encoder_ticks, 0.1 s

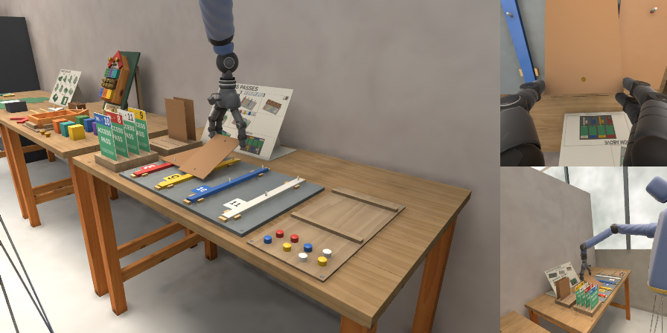R joints 100 22 -121 82 -64 14 62, 874 -130 106, -2 0 -100, 1 100 0, 131, tips 0 -79 177, 15 77 178, -15 72 179. Torso joints 790. Base. Camera 112 -1090 444, 63 70 -35, 74 -67 -1
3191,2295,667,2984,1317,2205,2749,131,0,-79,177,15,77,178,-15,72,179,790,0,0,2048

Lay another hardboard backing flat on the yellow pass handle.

3165,2272,651,2931,1338,2212,2728,116,0,-75,177,15,70,179,-15,72,179,789,0,0,2048
